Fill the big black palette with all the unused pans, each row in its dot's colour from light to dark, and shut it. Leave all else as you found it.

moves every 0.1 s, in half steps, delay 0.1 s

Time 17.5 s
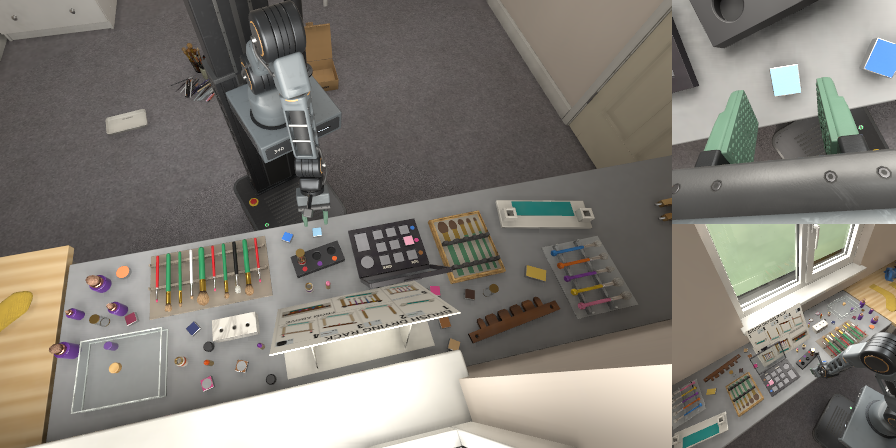C565 R483744371505589455401500488050e469619418

R504544476
R504540480500500500497
R502532484
R502526488
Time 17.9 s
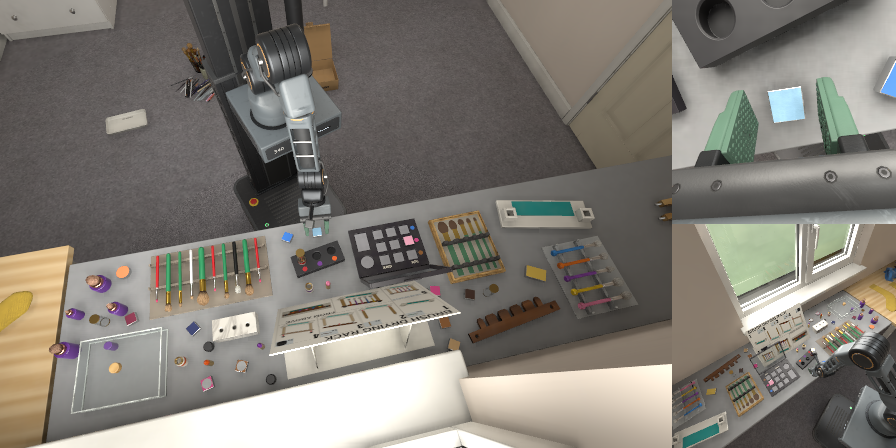C565 R484753367505589455401500489050e472626411

R500514492
R500506498500500500497
hold
R500498500500500500497
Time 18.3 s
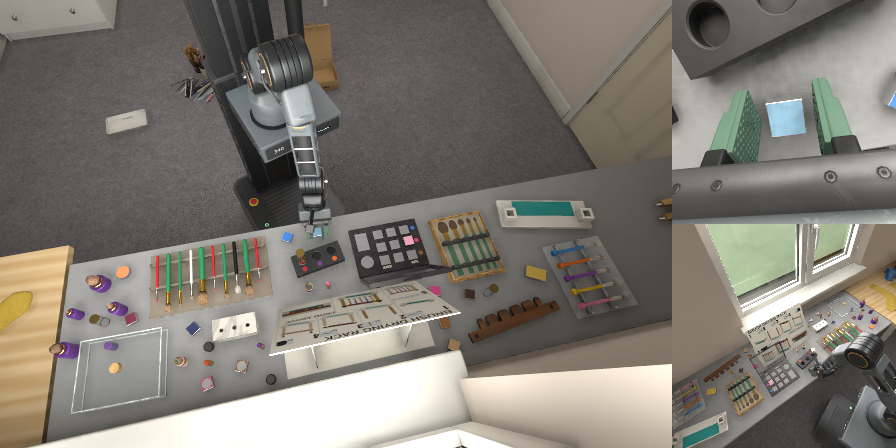C565 R484756365505589455401500489044e473629408

R500498500
R500500500500500500497
hold
R500500500500500500497
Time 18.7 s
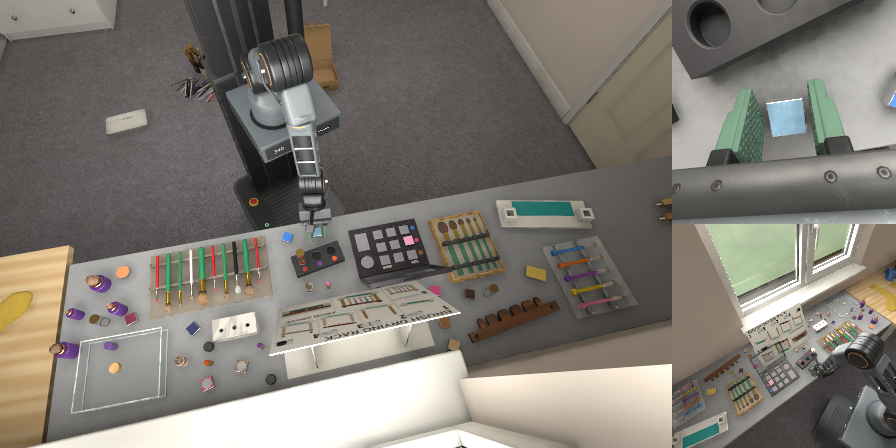C565 R484755365505589455401500489038e473629409

hold
R500500500500500500497
R500500500
R500500500500500500497
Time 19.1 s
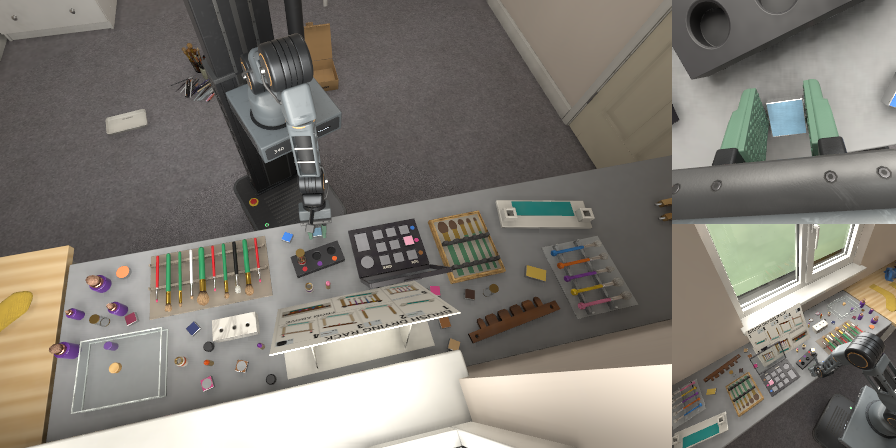C565 R484755365505589455401500489032e473629409

hold
R500492500500502500497
R500474500498502500500
R506456500496502502497
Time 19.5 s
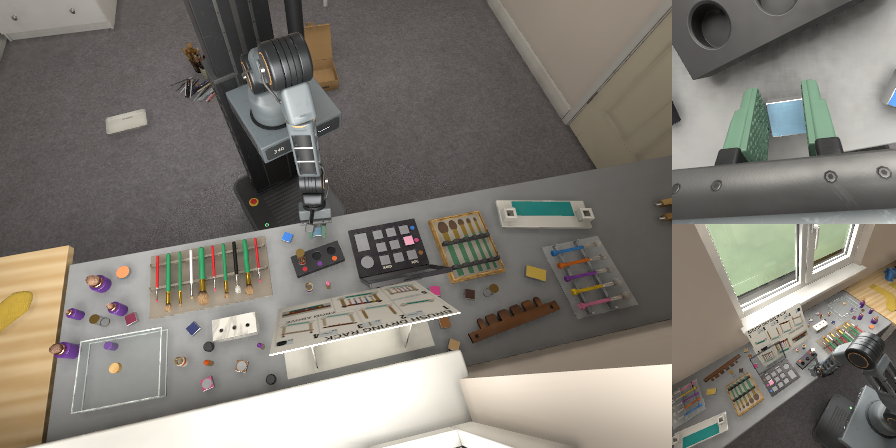C565 R484754365504589455401500490029e473629409

R520446502492500504500
R542448503490498504497
R562460505490496506500
R580474507492494506500
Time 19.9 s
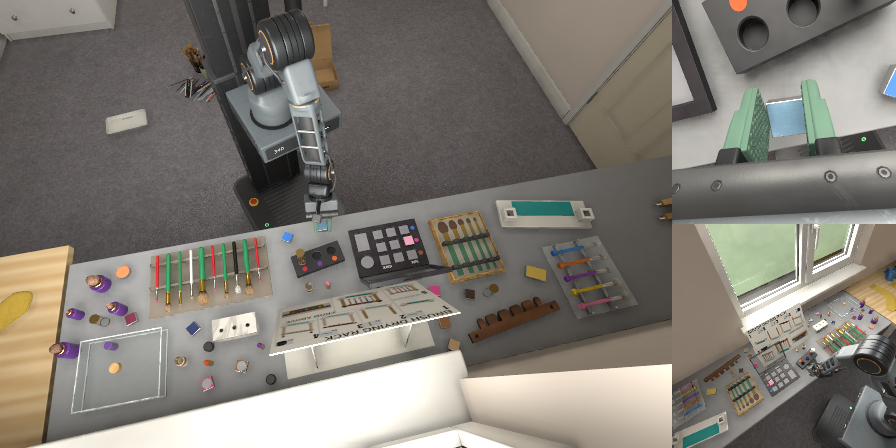C565 R490744365503586449401496489029e473622417

R592486506496492506500
R598496508498492504500
R602500510500492502500
R604504510500494502500
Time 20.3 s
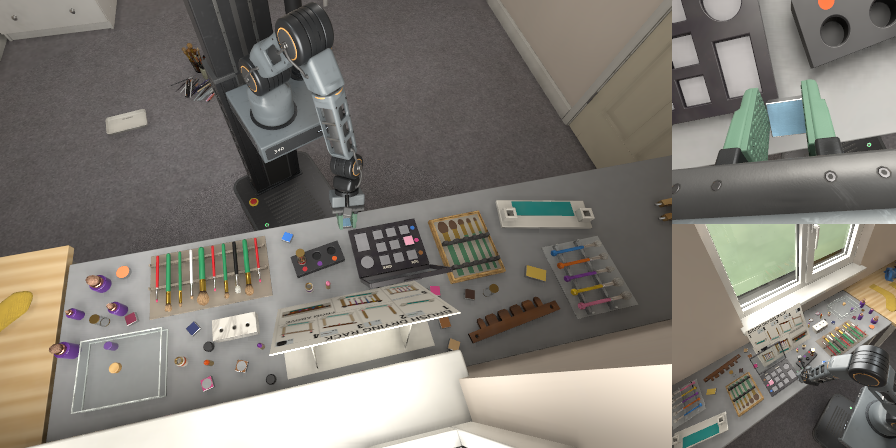C565 R510741367502585447402492484029e483622422

R600506510502496500500
R598508510506498498500
R602510510508498496500
R602512510508498494500
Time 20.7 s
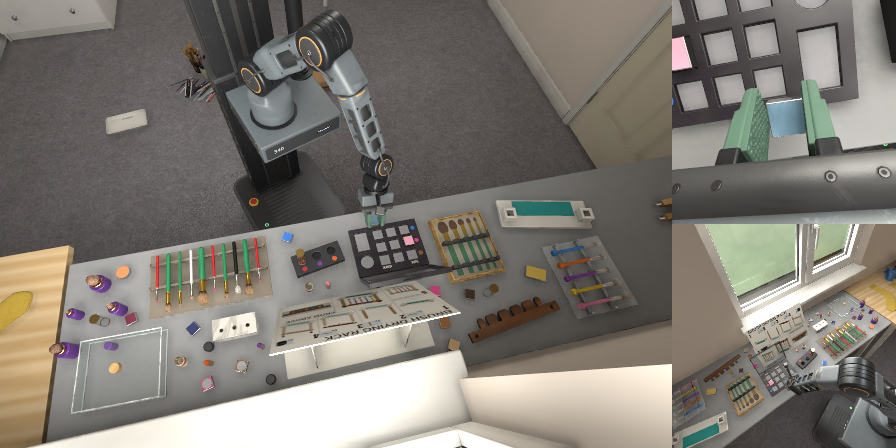C565 R532742369504586449402493481029e493628425

R596512510508500494500
R582510510510500494500
R560508507508500494500
R538506503504500494500
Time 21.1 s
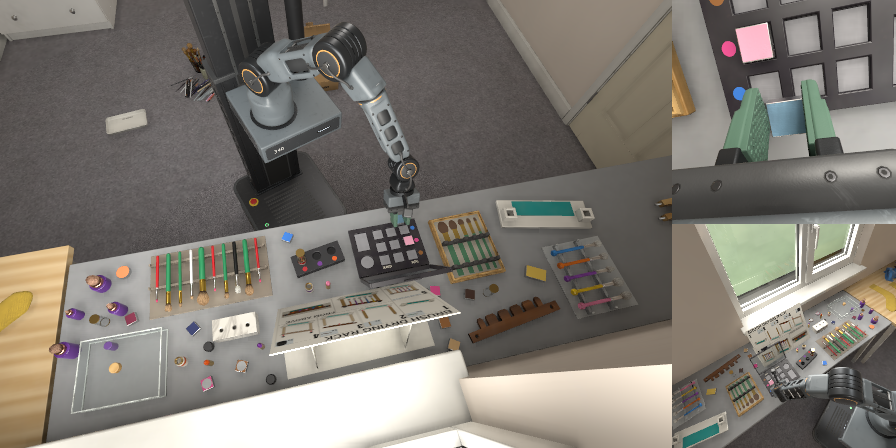C565 R551745371507589454402498480029e501636426

R518502502502500496500
hold
hold
hold
hold
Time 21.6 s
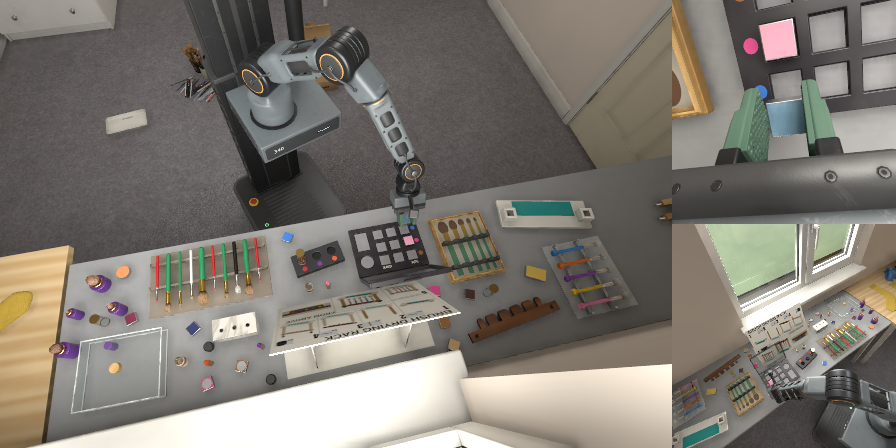C565 R554746371509589455402500480029e503638426

R502514488
R504528476
R504532476
R502524486
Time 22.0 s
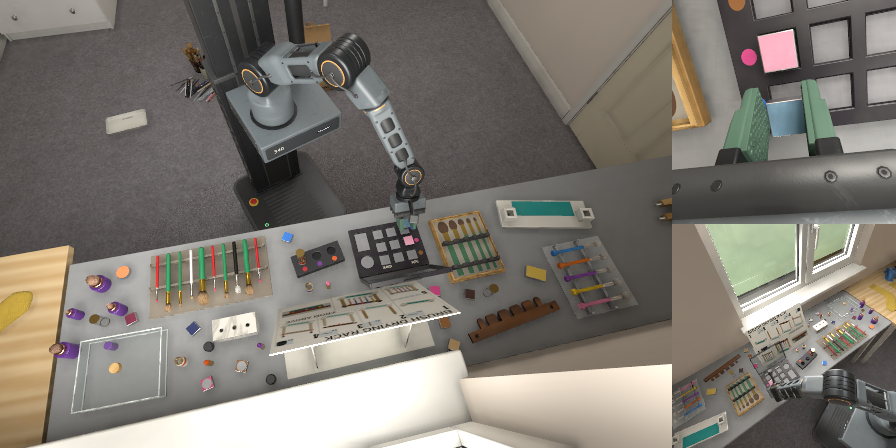C565 R555749368509589455402500480029e504641424

R502518494
R502516498500500500505
R500512500
R500506500
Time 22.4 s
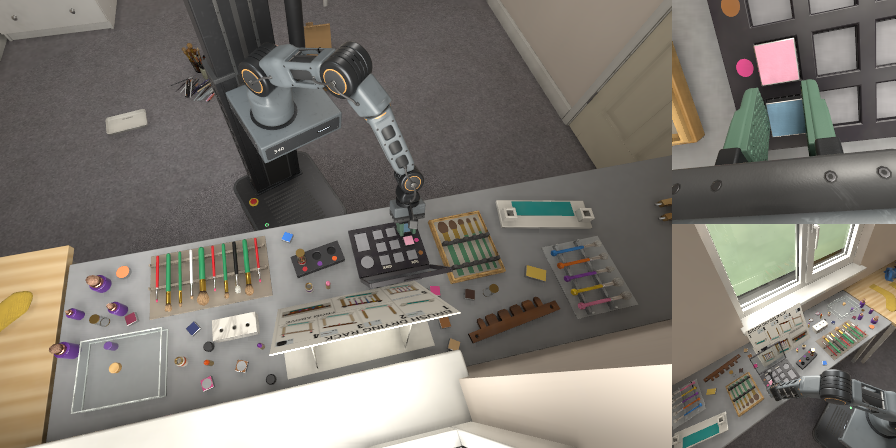C565 R555753367509589456402500480029e505645422

hold
hold
hold
hold
hold
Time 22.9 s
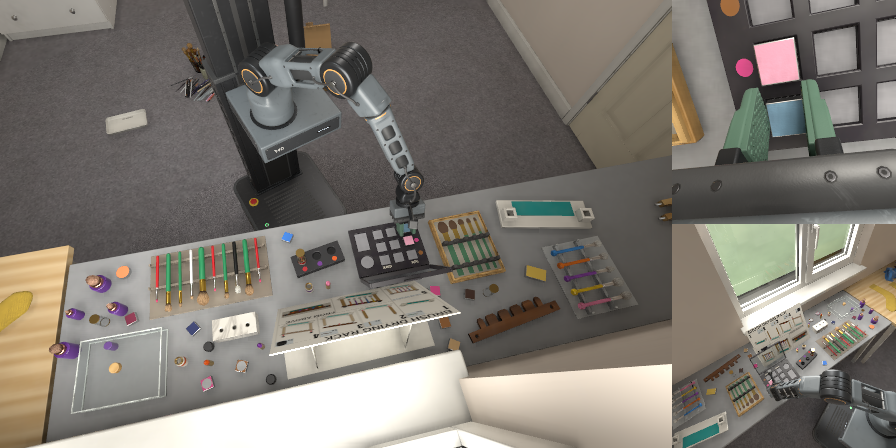C565 R555753367509589455402500480031e505645422

R498504500
hold
hold
R496482500498500500500
R492460500496500498516
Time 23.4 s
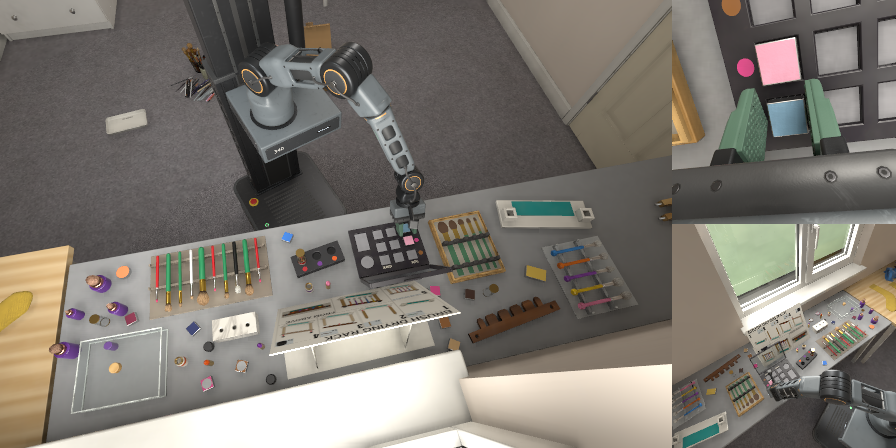C565 R555753367509589455402500480034e505645422

R468440499492502496500
R436440497490506498500
R408454496492508502500
R394474496496510504500
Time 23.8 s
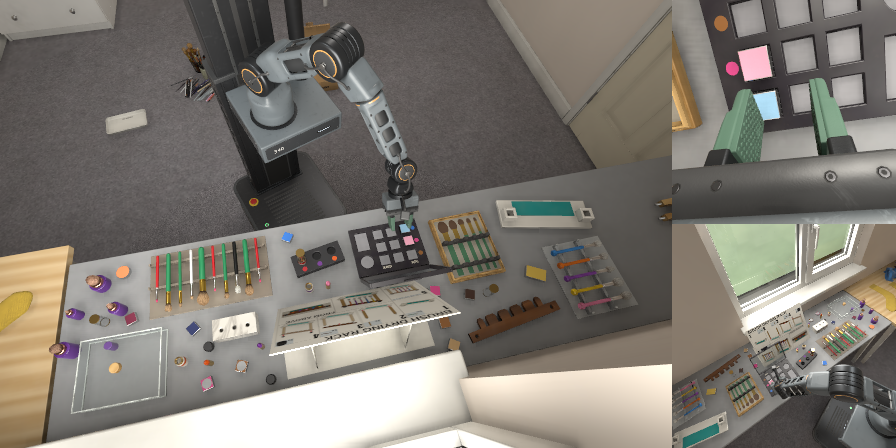C565 R546742366509586450402500483045e500635425

R388488498500512504500
R388494498500514504500
R388500498500516504500
R388502498502516504500
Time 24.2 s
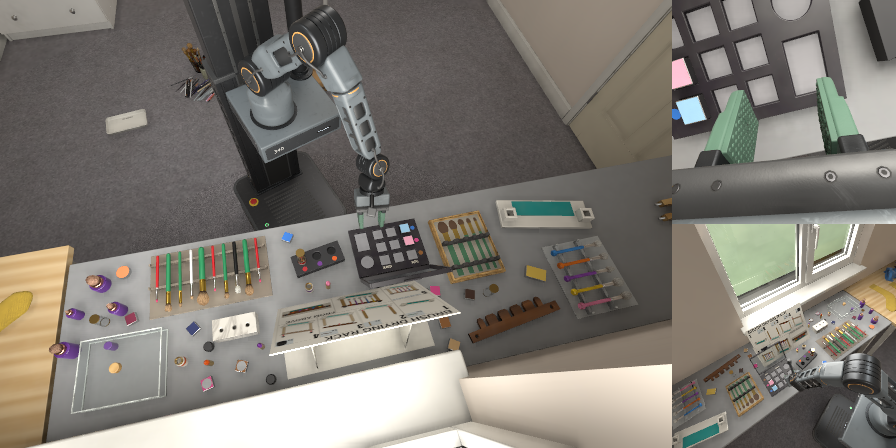C565 R523739366502586449400498491050e490625424

R386504498502518504500
R386506498502518502500
R388508500502520500500
R388508500504522498500
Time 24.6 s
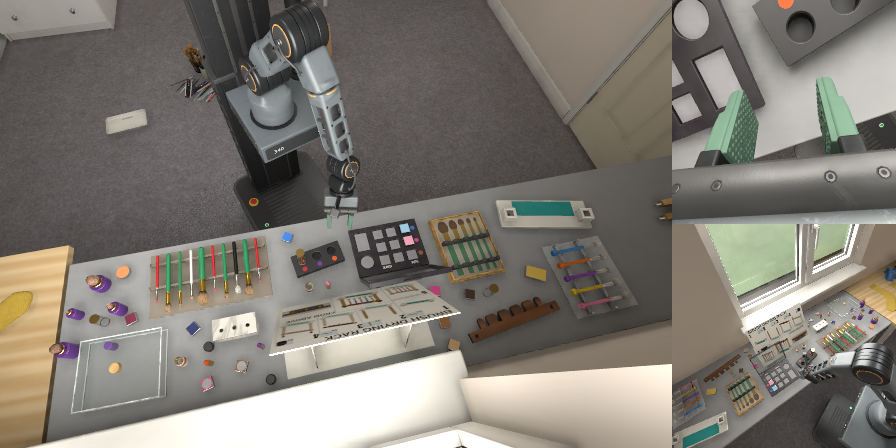C565 R498740366495587451400496504050e480621422

R388510500504524498500
R390510498504526498500
R396512500502526498500
R406510500502524496500
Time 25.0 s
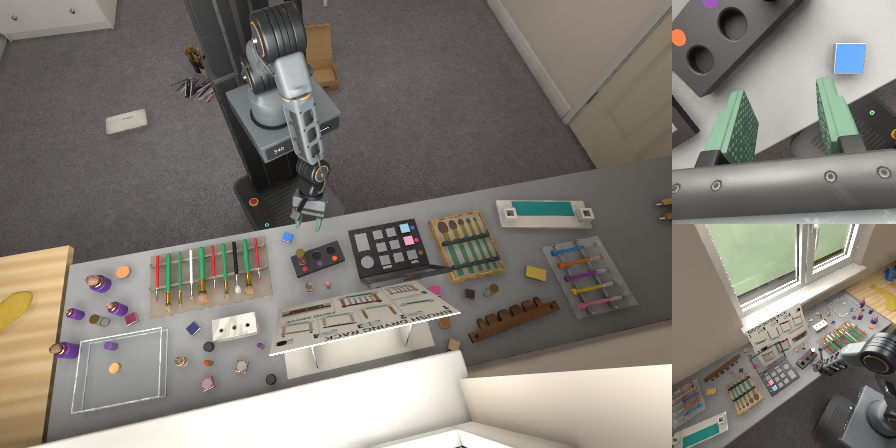C565 R475742366488588455402498522050e470619418

R428508499502518496500
R450504499500514498500
R474504500
hold
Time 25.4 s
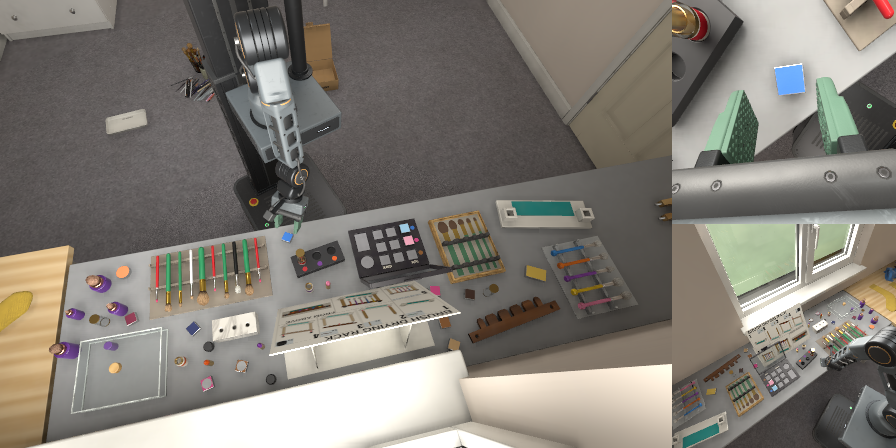C565 R461743366485589457406500534050e461619415

hold
hold
R498520490
R496540482500502500500
R496546480
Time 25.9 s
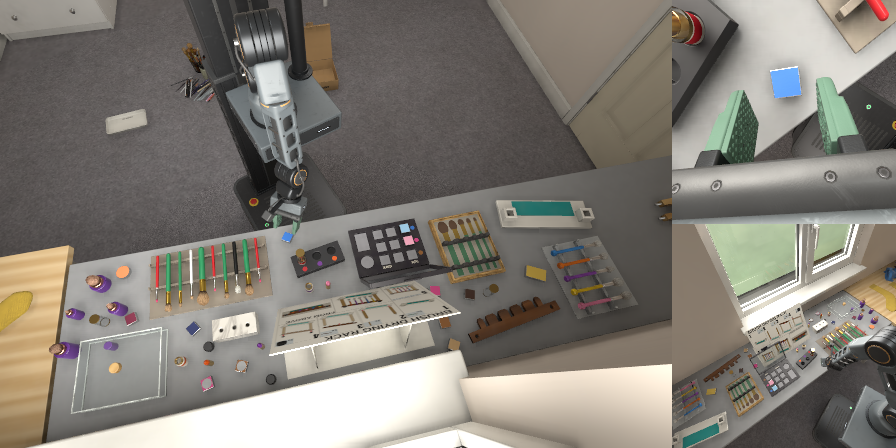C565 R461745366484589457406500534050e462620414

R496538482500502500497
R496530484500500500500
R496526488
R498514494
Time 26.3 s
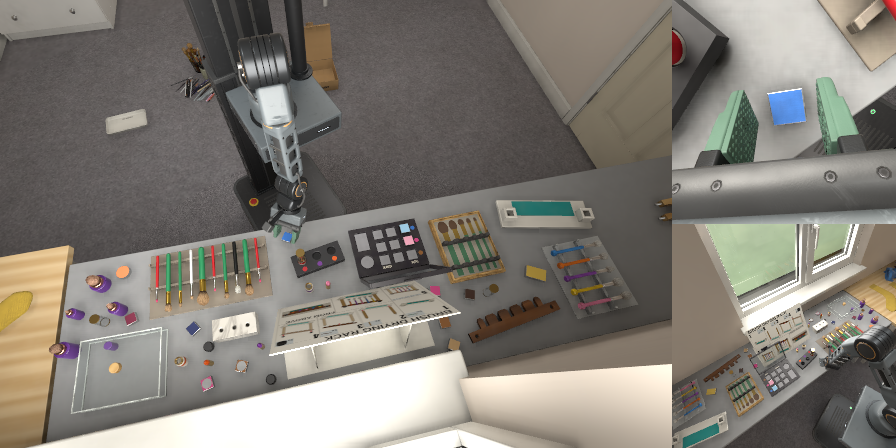C565 R460753362484589458406500535050e462627406

R500504498
hold
R500500500
R500500500500500500497
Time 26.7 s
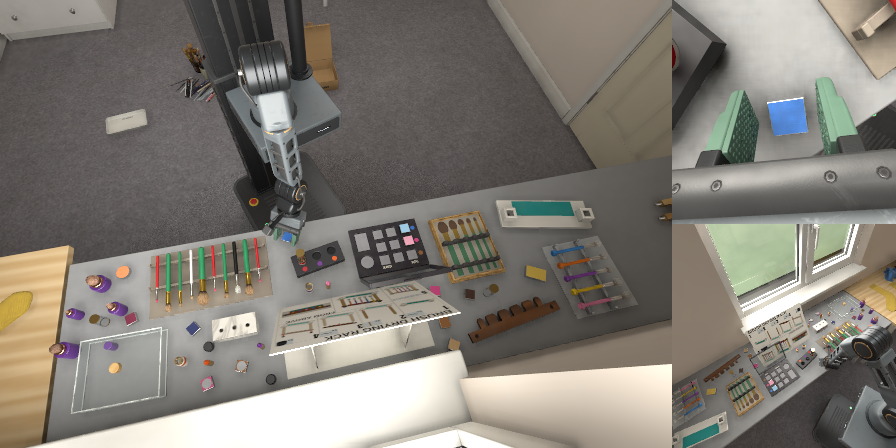C565 R459755361484589457406500535047e462629405

hold
R500500500500500500497
hold
R500500500500500500497
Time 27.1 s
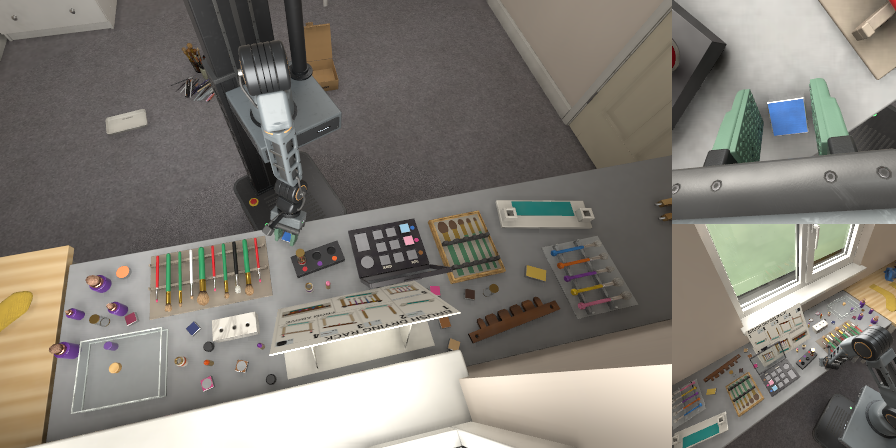C565 R459755361484589457406500535041e462629405

hold
R500500500500500500497
hold
R500500500500500500497
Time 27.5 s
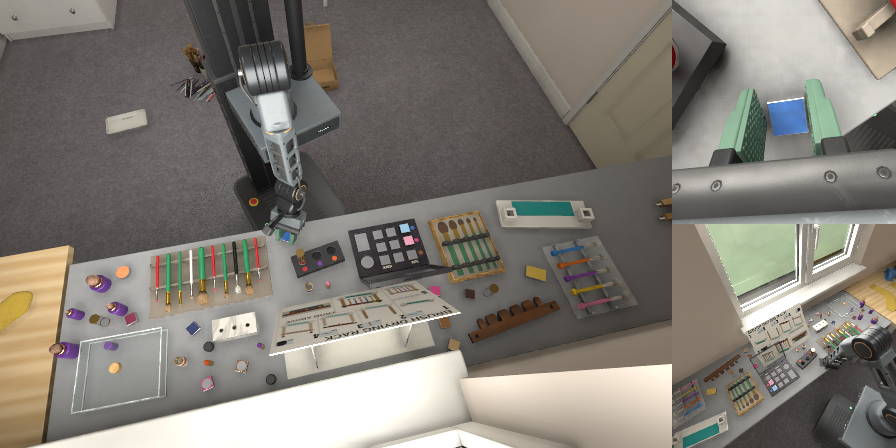C565 R459755361484589457406500535035e462629405

hold
R500500500500500500497
hold
R500492500500500500497
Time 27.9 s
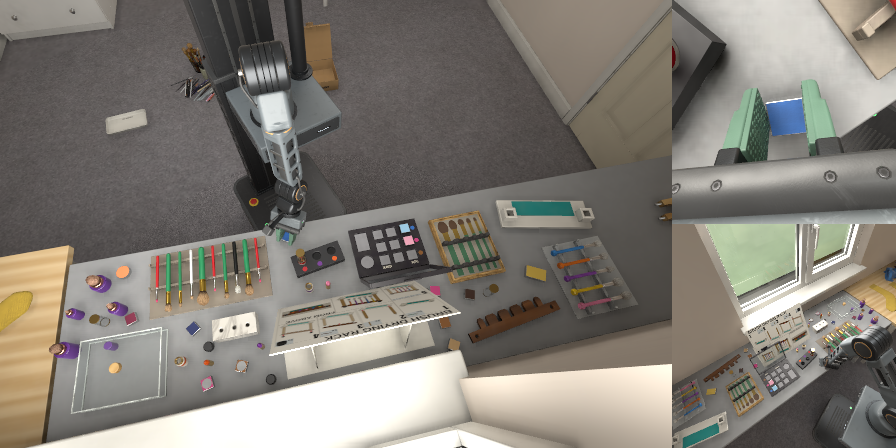C565 R459755361484589457406500535030e462629405

R500470500498500500500
R514450502496496502497
R544440505496490504500
R576444507498482506497
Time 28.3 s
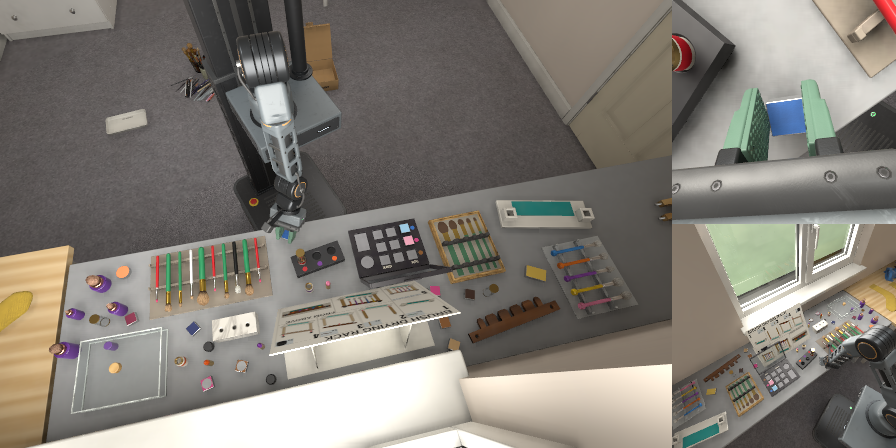C565 R461748361484588456406500533029e464622411

R598462508498476506500
R608482510500474504500
R614494510502474504500
R614500512502476504500
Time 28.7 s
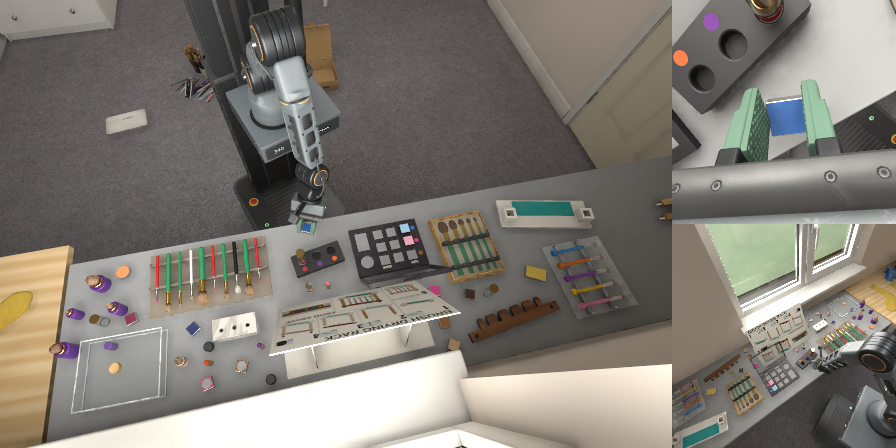C565 R479741363488587453402497519029e471620417

R614502512502476502500
R612504512502476500500
R614506512504478498500
R614508512504480498500
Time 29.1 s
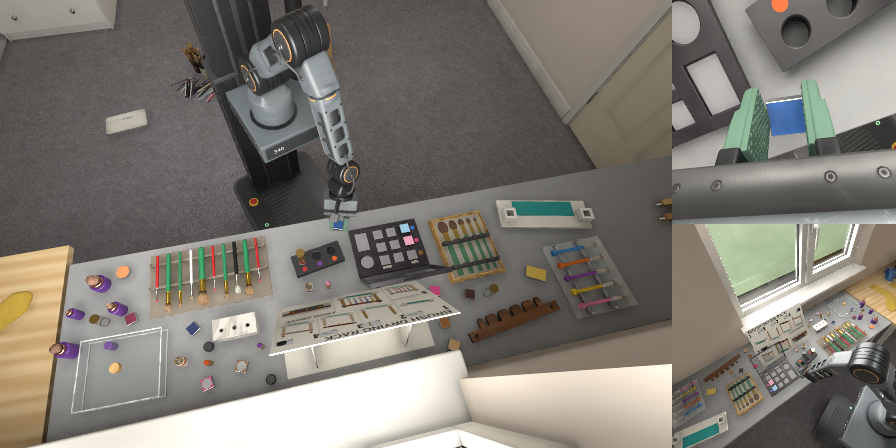C565 R503742365494588452400494501029e482623421

R614510512502482496500
R610512512502482496500
R604512512504484494500
R590510508504488494500
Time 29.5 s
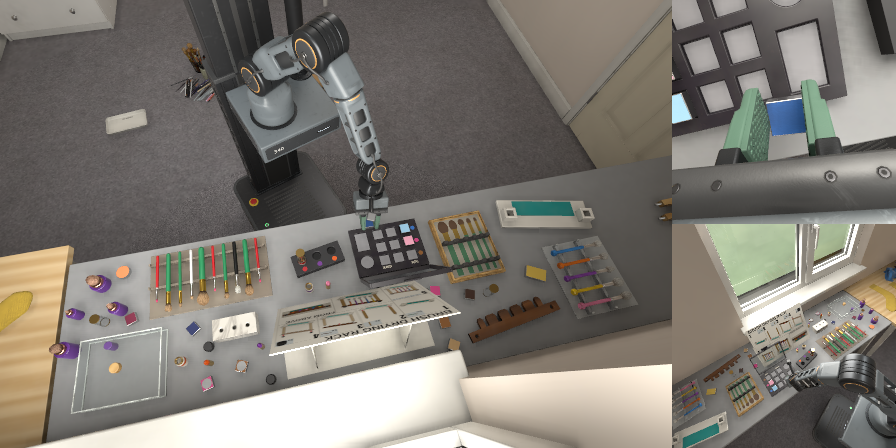C565 R528744367502589454401496488029e492629423

R568506507502490494500
R542504505
R518500502
R504500500
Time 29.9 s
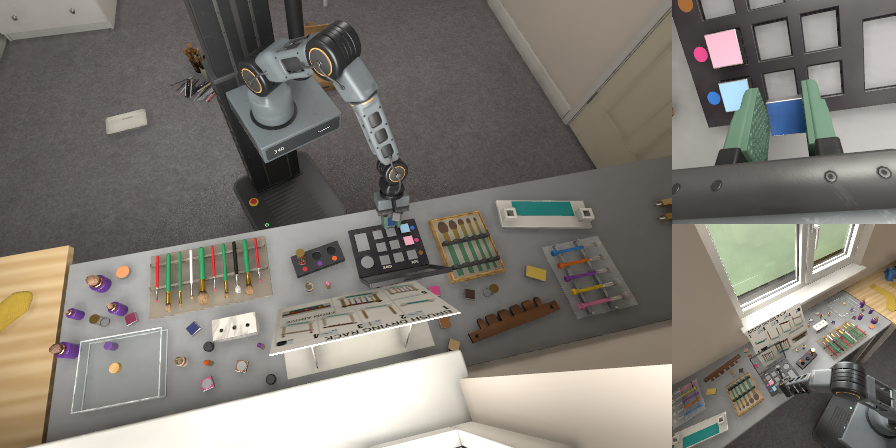C565 R543745369509589455402500480029e498634424

hold
hold
R504514486500498500500
R506528474
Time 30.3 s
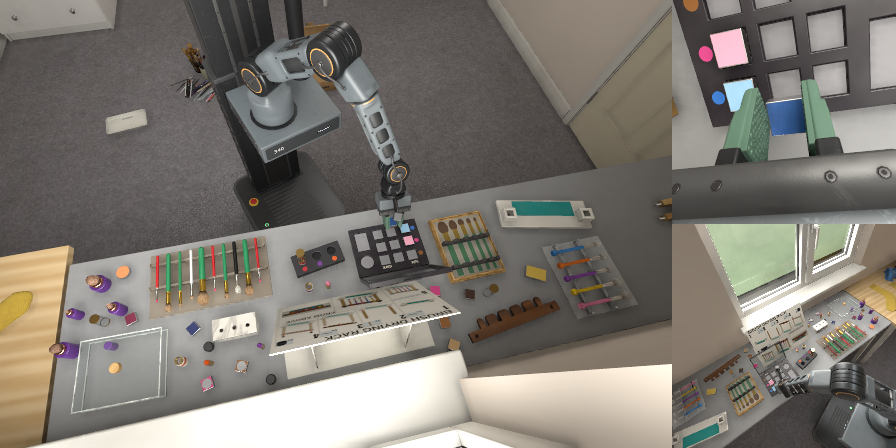C565 R543746369509589455402500480029e498634424

R506530478
R504522488
R502518494
R500518496500500500505
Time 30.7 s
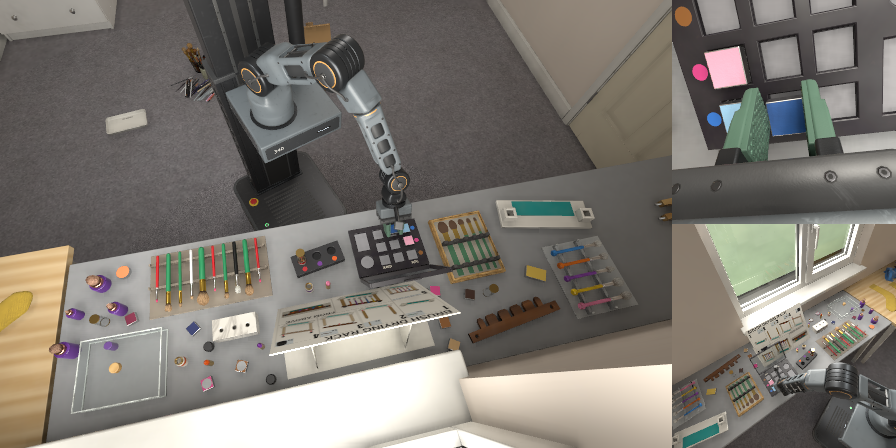C565 R544751365509589456402500480029e500639421

R500512500
R500506500
hold
hold
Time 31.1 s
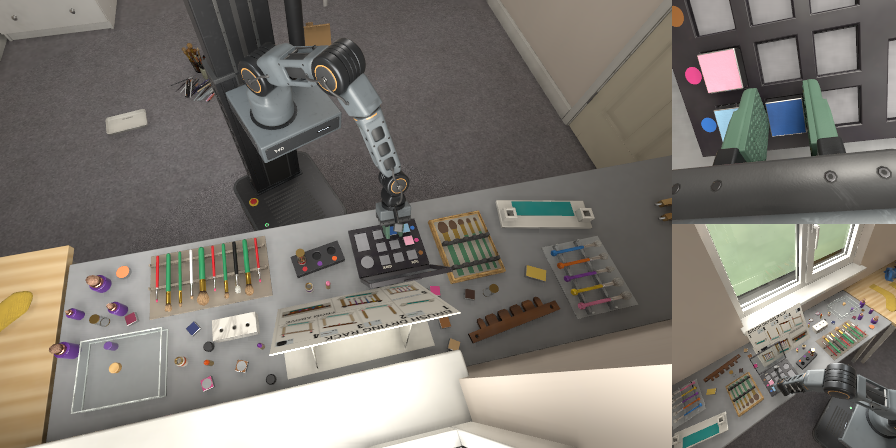C565 R544753365509589456402500480034e501641420

hold
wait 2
R500480500500498498500
R494456500498494498526
R468436495498490498500
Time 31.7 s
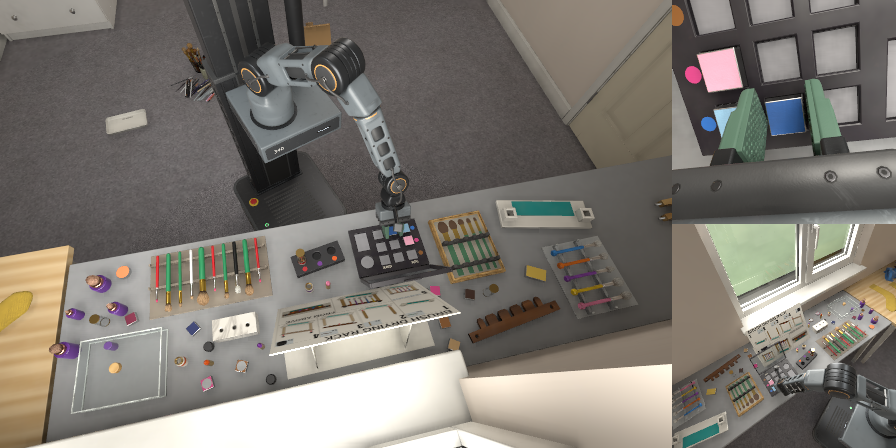C565 R544752365510589456402500479034e500640420

R438432489500486500500
R410444486502490500500
R396462484504494502500
R390474484
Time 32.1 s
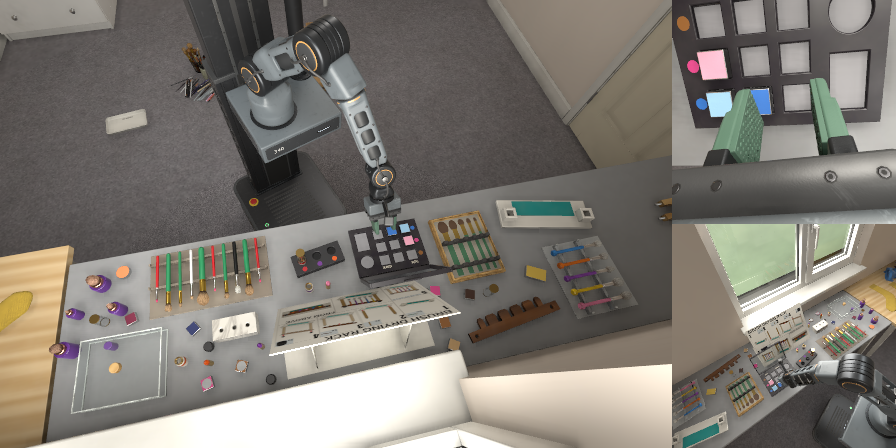C565 R533739363514589456404501471046e489627422

R388480482504500502500
R388484482
R388488482502502502500
R386492482502504502500
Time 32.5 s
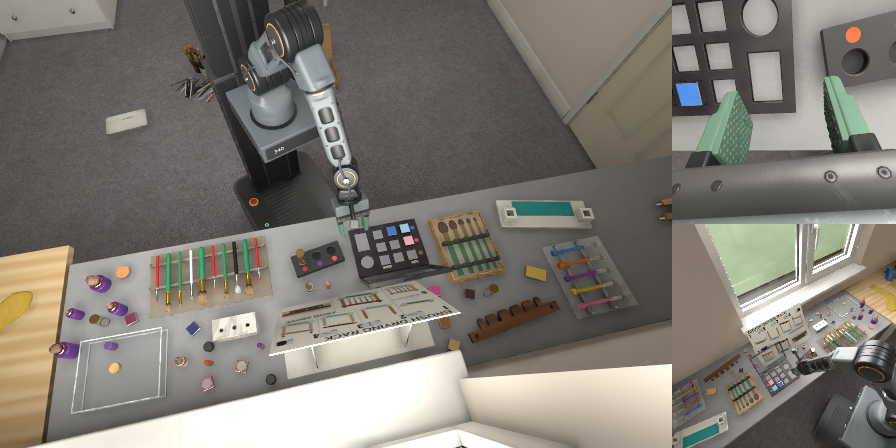C565 R509734359514590459405501470060e476620421

R386494482500506500500
R386498482500508500500
R386500480498508500500
R388502480498508500500
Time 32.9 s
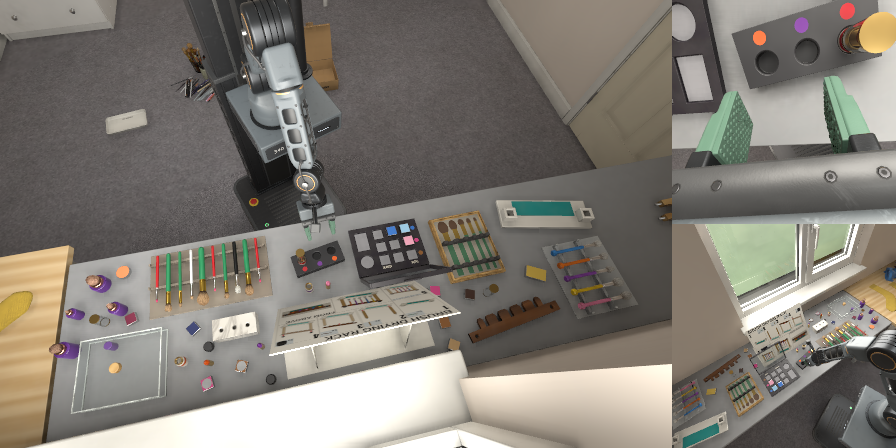C565 R485733356512590459403501474060e464616420

R388504480496508500500
R386506480496508500500
R386510480494510500500
R386512480494510500500
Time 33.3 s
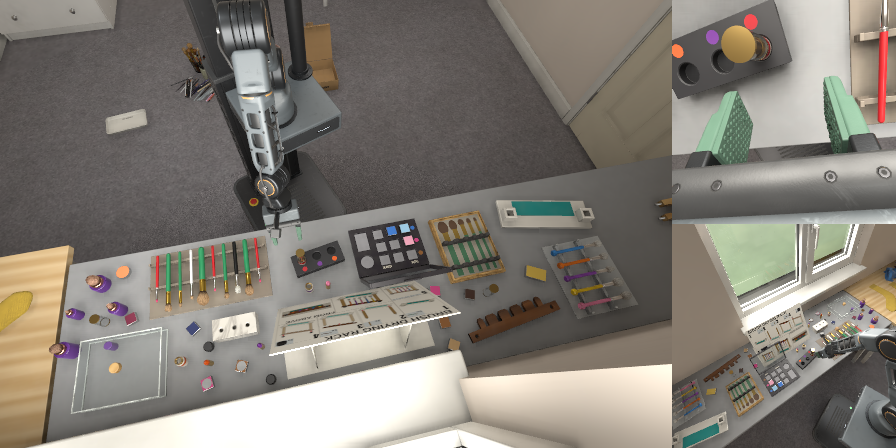C565 R461734352511589456402502479060e452616417

R388514480492508502500
R392514480492508502500
R404512484492508502500
R424508485494504502500
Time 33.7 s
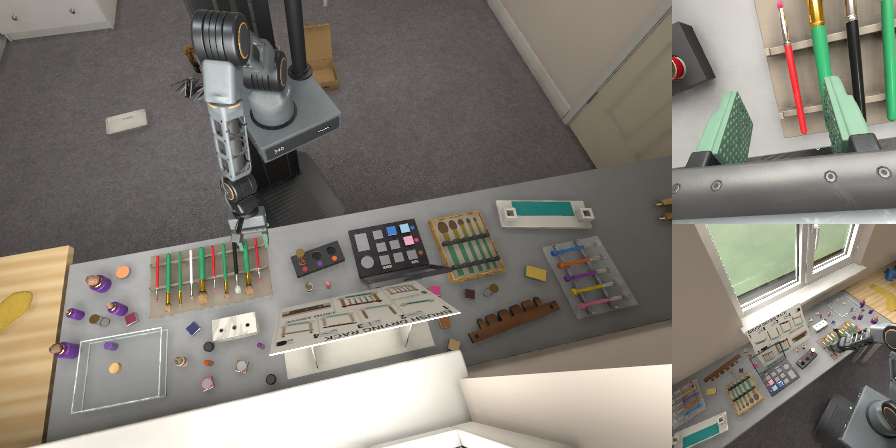C565 R437737348508587451401501485060e440619413

R448506491496502502500
R474504494498502502500
hold
hold
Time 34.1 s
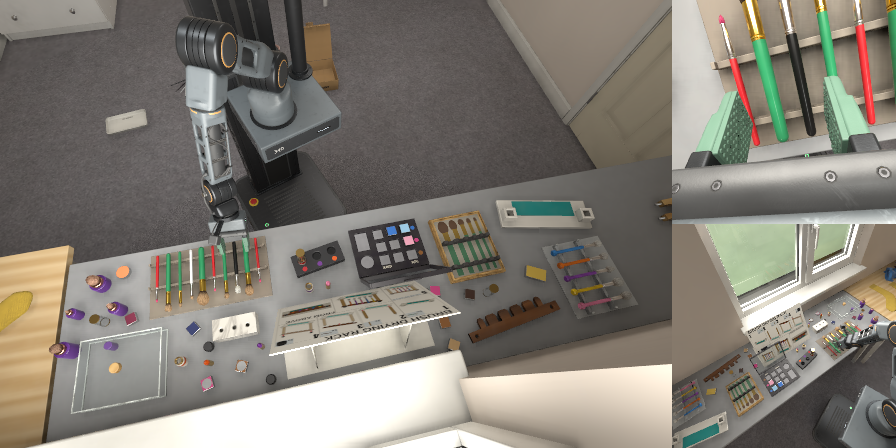C565 R425739346506585448401499488060e434622412

hold
hold
B500500494
B500500483
B500500469
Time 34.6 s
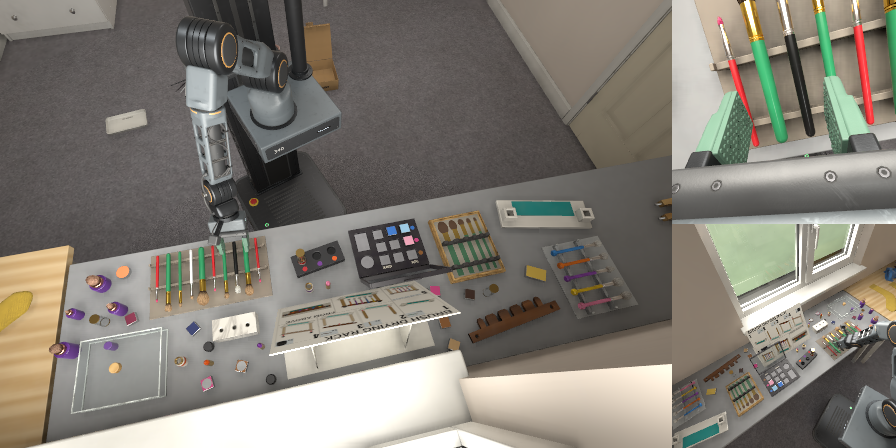C565 R425739346505585448401499488060e434622412

R498500500 B500500456
R496500500 B500500446
B500500438
B500500431
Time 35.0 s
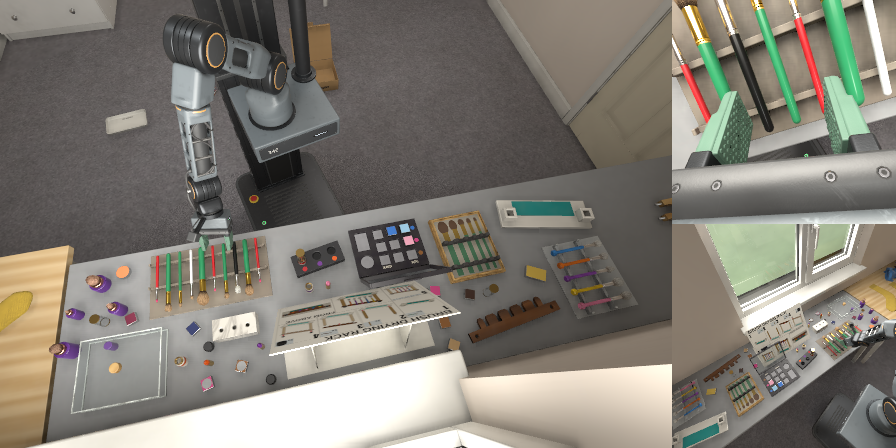C565 R409739349499585448400499500060e426622413

B500500426
B500500422
B500500421
B500500421
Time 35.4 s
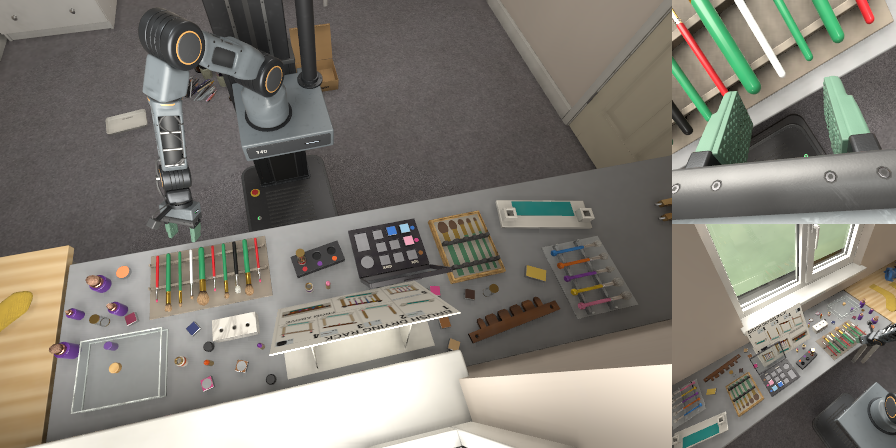C565 R383739358488585449402499521060e413622417

B500500424
B500500429
B500500436
B500500444
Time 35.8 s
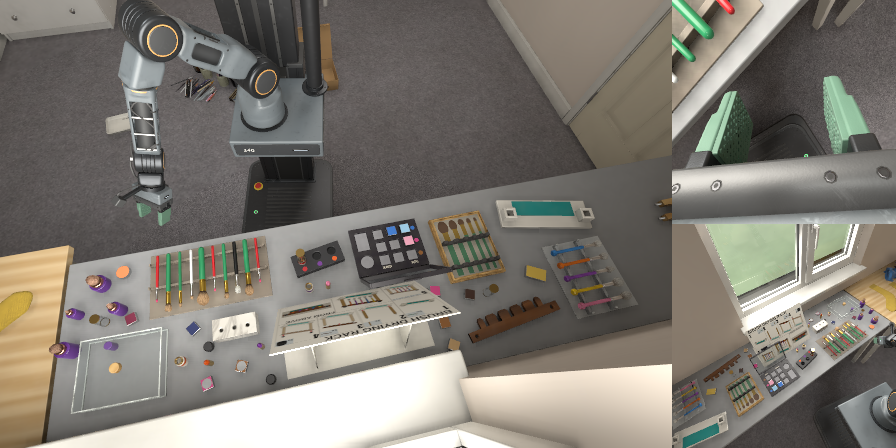C565 R358739374477585453409499543060e401622425

B500500454
B500500466
B500500478
R502500498 B501500490
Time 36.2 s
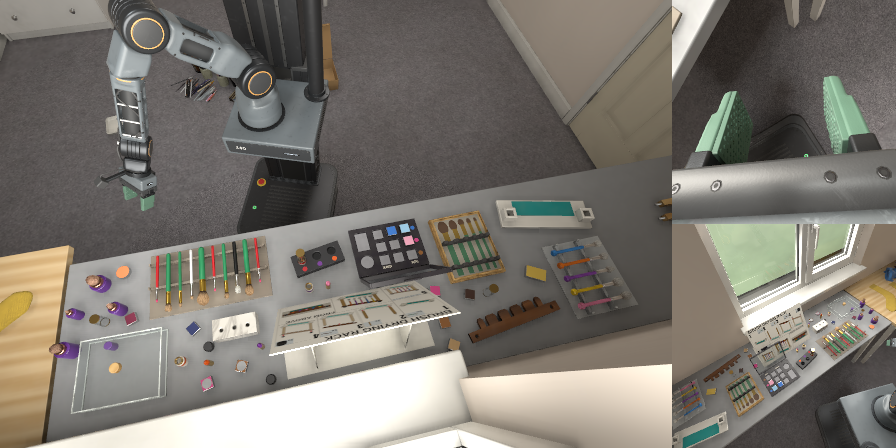C565 R345739387471585457416499555060e394622431

B507500499
B519500501
R500500498 B533500501
B546500500
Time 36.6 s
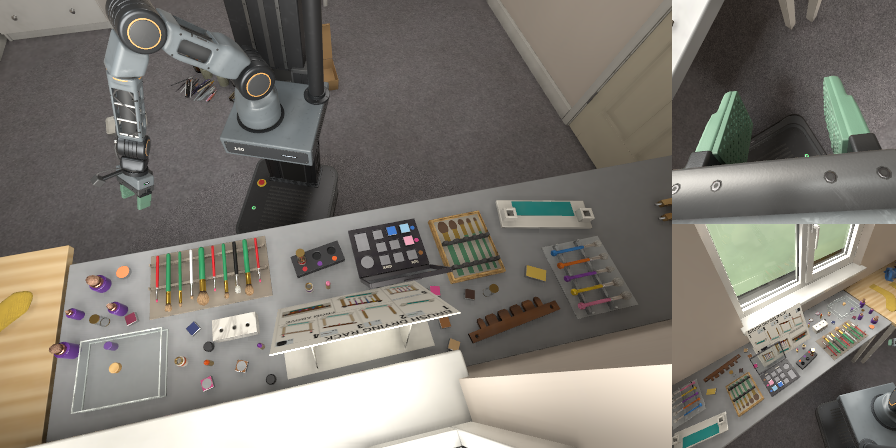C565 R343738385470585457417499556060e393622428

B555500500
B560500500
B560500500
B557500500
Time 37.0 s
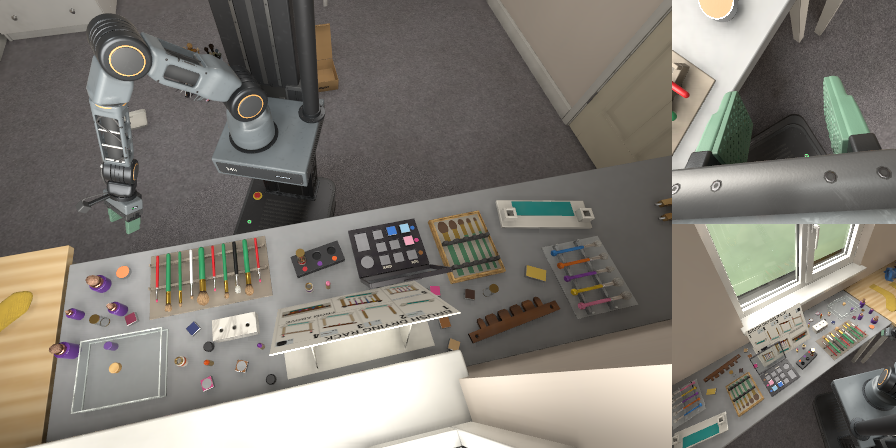C565 R339739363470585458417499556060e389622407

B551500500
B540500500
B527500500
B512500500
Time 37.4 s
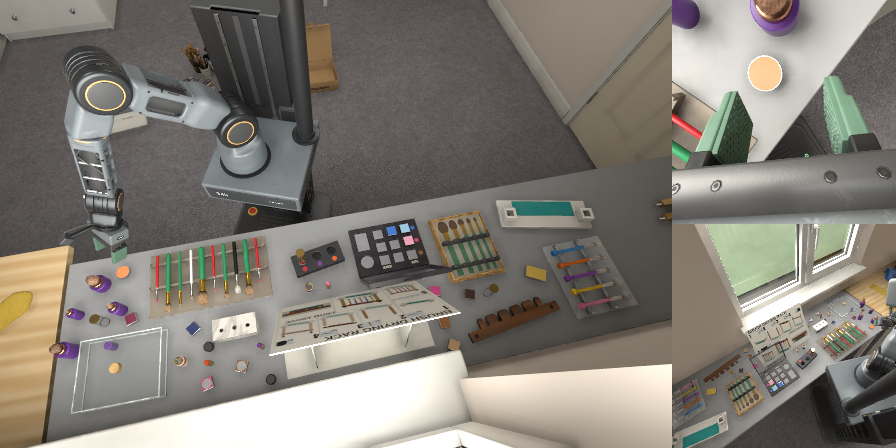C565 R335739342470586458417499556060e385622385

hold
hold
hold
hold
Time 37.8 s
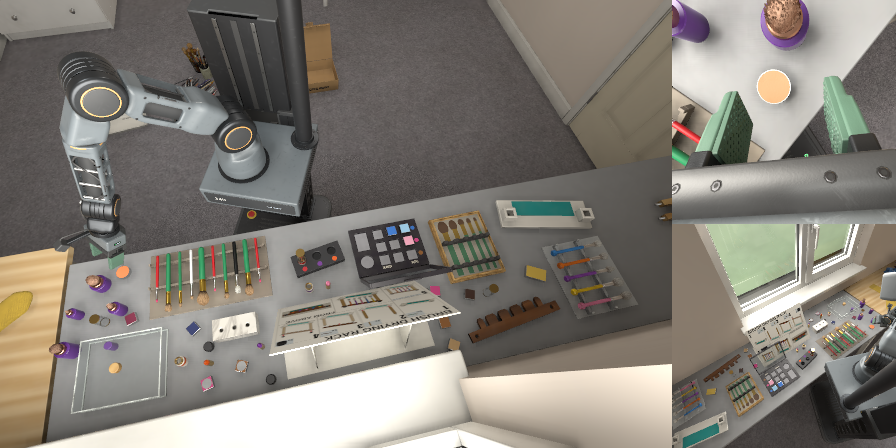C565 R335738339470585458417499556060e385622382

R510512496500498498500
R518522494502496498500
R520526494502496498500
R518522494502498498500
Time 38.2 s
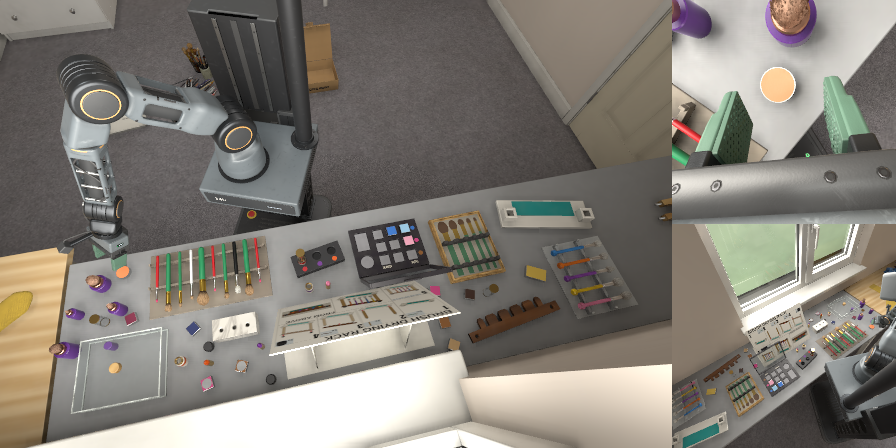C565 R337741338471586458417499555060e384623381

R510512496
R504504498
hold
hold
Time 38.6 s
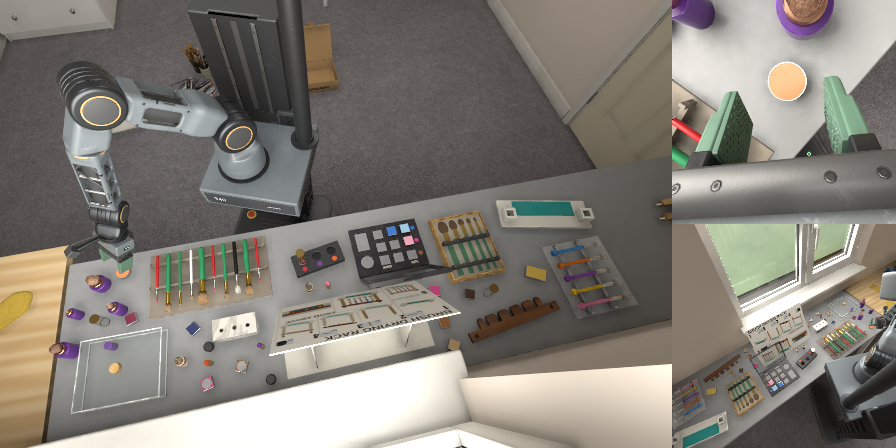C565 R339744337472586458416500555060e384624379

R494520490
R488538482
R486544480
R488536482500500500497
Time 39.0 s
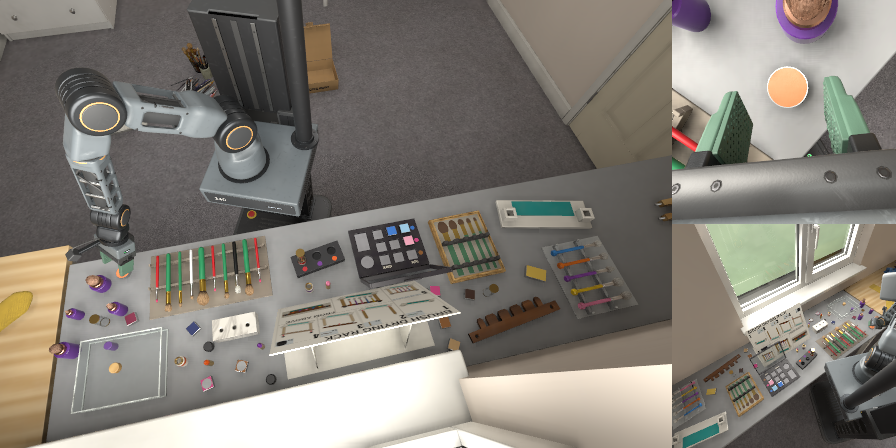C565 R338748336472587458416500555060e381628377

R490530484
R492526486
hold
R500504500500500500497
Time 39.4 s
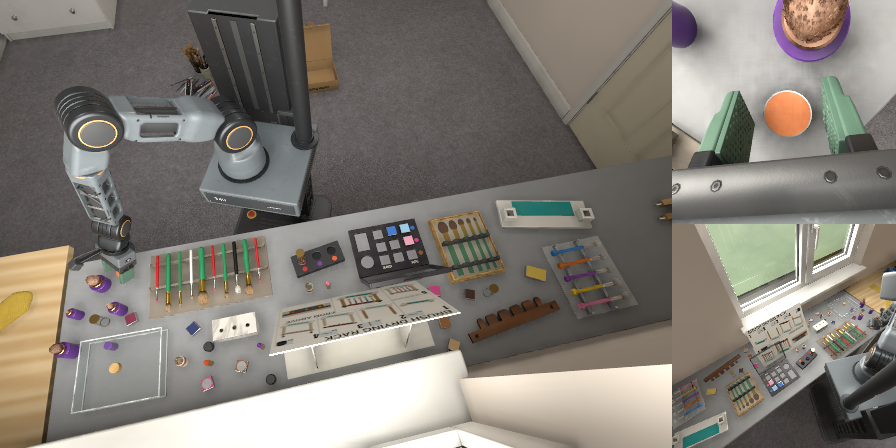C565 R335755332472587458416500555057e378634373

hold
R500500500500500500497
hold
R500500500500500500497
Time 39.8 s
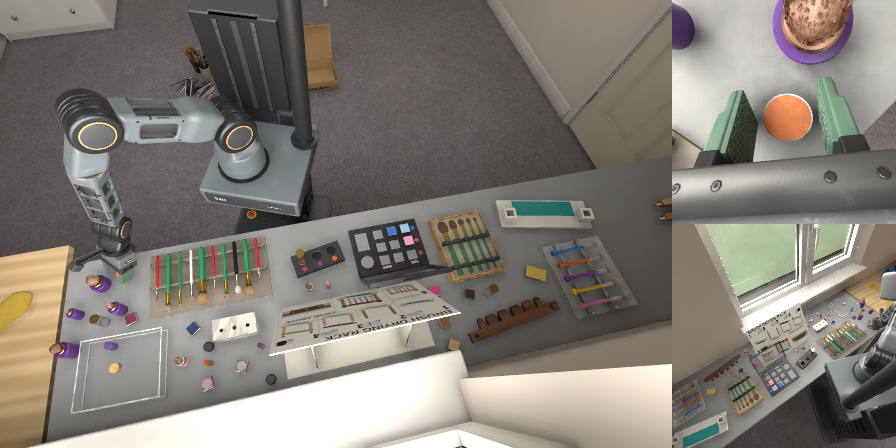C565 R335755332472587458416500554051e377634373

hold
R500500500500500500497
hold
R500500500500500500497
